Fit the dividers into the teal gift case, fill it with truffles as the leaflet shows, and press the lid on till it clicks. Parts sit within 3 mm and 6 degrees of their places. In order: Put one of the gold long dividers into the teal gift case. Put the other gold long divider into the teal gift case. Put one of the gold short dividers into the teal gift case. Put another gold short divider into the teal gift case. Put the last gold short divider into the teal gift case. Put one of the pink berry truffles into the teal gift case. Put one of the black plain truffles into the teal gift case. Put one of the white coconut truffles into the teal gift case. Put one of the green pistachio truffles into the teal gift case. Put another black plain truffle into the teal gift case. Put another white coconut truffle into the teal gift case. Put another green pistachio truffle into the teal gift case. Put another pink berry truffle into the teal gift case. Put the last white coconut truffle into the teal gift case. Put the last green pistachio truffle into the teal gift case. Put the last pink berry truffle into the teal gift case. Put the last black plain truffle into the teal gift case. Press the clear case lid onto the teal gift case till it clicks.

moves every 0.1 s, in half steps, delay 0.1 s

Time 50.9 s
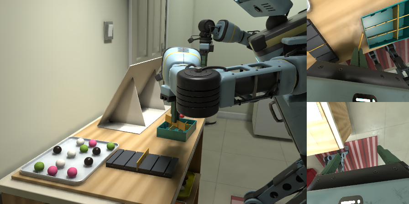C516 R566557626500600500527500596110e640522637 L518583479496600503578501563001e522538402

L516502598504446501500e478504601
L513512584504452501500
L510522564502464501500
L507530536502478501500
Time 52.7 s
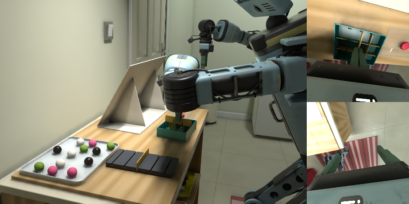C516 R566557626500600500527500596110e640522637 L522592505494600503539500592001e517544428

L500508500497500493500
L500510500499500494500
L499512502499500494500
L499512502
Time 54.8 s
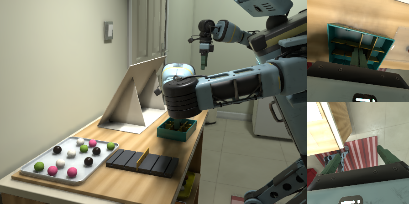C516 R566557626500600500527500596110e640522637 L522600505500600500539500592001e518549428

hold
hold
hold
L500496500
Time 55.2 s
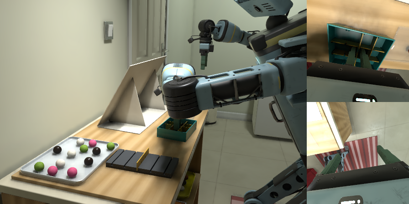C516 R566557626500600500527500596110e640522637 L522600505500600500539500592016e518549428

L500484500
L498468499500502500500
L498446496500510500500
L493436486500520500500
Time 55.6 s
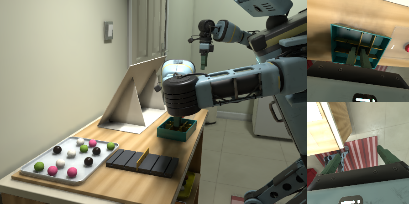C516 R566557626500600500527500596110e640522637 L522595505500600501541500591016e518547428

L483450464500532500500
L473472440498542499500
L464488420498548499500
L459496410500554500500
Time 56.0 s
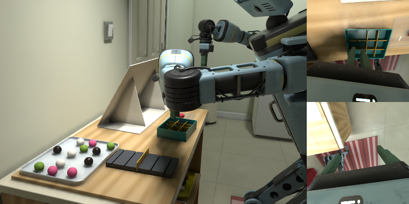C516 R566557626500600500527500596110e640522637 L518586495500600500563500577016e517542421

L457500406500554500500e522486411
L457500406500554500500
L456500408499554502500
L458502409499556502500
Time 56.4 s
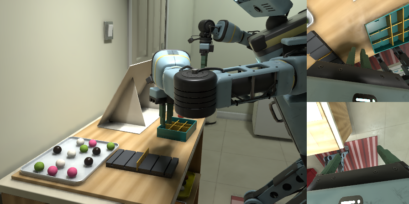C516 R566557626500600500527500596110e640523637 L508585475500600501589500546016e522539402

L458502409498556499500
L457500406498556499500
L456500408500554500500e539484439
L458504409500554500500
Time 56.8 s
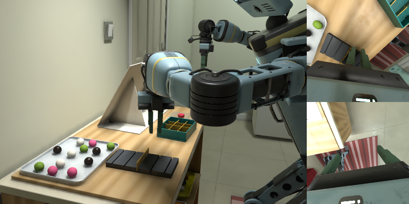C516 R566557626500600500527500596110e640523637 L499586455501600500600499506016e530538387

L464516420499548502500
L474530439499540502500
L485534466500524500500
L492530487
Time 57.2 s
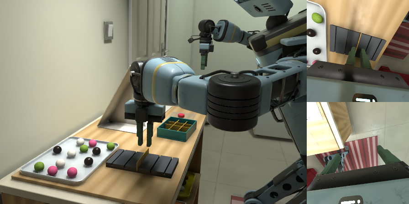C516 R566557626500600500527500596110e640523637 L492590439500600500596500473016e537537377

L498518499499502502500
L500504500
hold
hold
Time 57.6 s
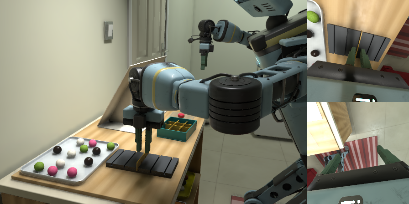C516 R566557626500600500527500596110e640523637 L492593438500600500596500471016e537538377

hold
L500512500
L500522500
L500526500
L500524500
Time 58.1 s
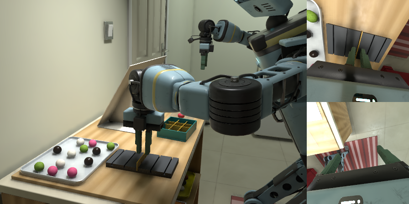C516 R566557626500600500527500596110e640523637 L492595438500600500596500471016e538539377

L500516500501500498500
L500506500501500498484
L500502500
hold
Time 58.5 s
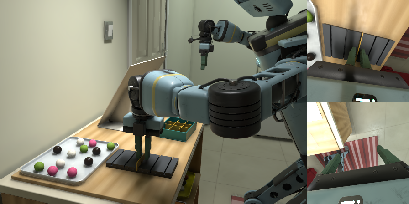C516 R566557626500600500527500596110e640523637 L491599438500600500596500471008e538541377

hold
L500498500
L500484500
L501464503500498500500
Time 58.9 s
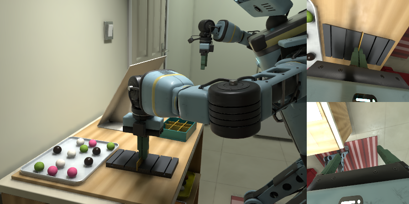C516 R566557626500600500527500596110e640523637 L492599438500600500596500471001e538541377

L503442509500486500500
L508428520500470500500
L520444545502456501500e484482516
L532468570503448502500e475488529
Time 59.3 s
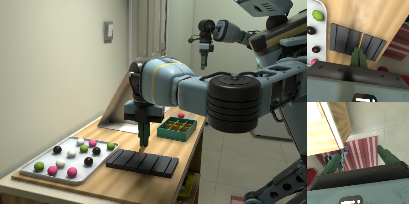C516 R566557626500600500527500596110e640523637 L492587440500600501598500482001e537537378

L538488583502444501500e469498539
L542498588503440499500
L542500591504438501500
L541500590503440502500
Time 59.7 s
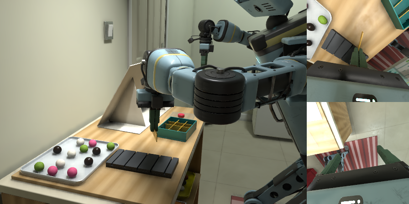C516 R566557626500600500527500596110e640522637 L500583458498600502597501524001e530537386

L542500591503440502500
L542500588504440501500e467504570
L542500588504440501500e469502578
L542500588504440501500e473508583
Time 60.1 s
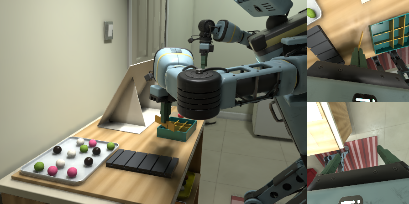C516 R566557626500600500527500596110e640522637 L510583477496600503577501564001e523539400

L537510581504444501500e479510578
L530520566502454501500
L520528542502470501500
L508532517503486499500
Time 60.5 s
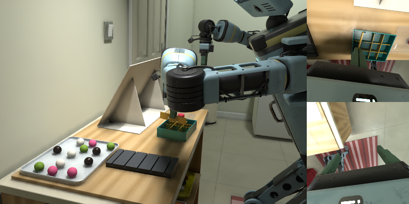C516 R566557626500600500527500596110e640523637 L517585495493600503545501589001e518541417

L502522504
L500508500500500500500
hold
hold
